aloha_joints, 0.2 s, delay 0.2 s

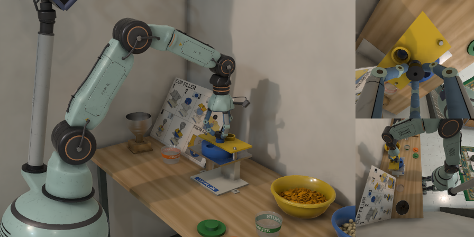R joints 5 17 89 0 63 158, 492 -51 960, -1 -2 -100, -96 -29 1, 33, tips 0 -23 145, 22 13 145, -21 13 146. Torso joints 181. Base. Camera -446 -1299 1584, 49 80 -34, 85 -52 -1
[0.094, 0.304, 1.562, -0.004, 1.093, 2.754, 0.23, 0.000, -0.023, 0.145, 0.022, 0.013, 0.145, -0.021, 0.013, 0.146, 0.181, 0.000, 0.000, 0.000]

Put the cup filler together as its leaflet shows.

[0.092, 0.306, 1.562, -0.008, 1.093, 2.933, 0.13, 0.000, -0.009, 0.139, 0.003, 0.002, 0.136, -0.003, 0.003, 0.137, 0.181, 0.000, 0.000, 0.000]
